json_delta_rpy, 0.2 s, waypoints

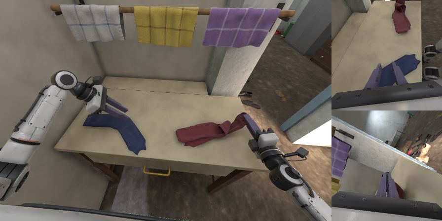R 537 -329 883, 99 7 -13, -11 -30 -95, 4. L 509 240 880, 19 -53 -83, -94 -33 0, 38. Base. Head 6 49. Camera 148 8 1339, 66 7 -75, 10 -100 0

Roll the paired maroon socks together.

{"right": {"position": {"x": -1.7, "y": -3.1, "z": -4.7}, "rotation": {"roll": -8.6, "pitch": 0.7, "yaw": 0.9}, "grip": 0.00}, "left": {"position": {"x": 0.2, "y": 0.2, "z": 0.0}}, "base": {"forward": 0.1, "left": 0.0, "turn_left": 0.0}}
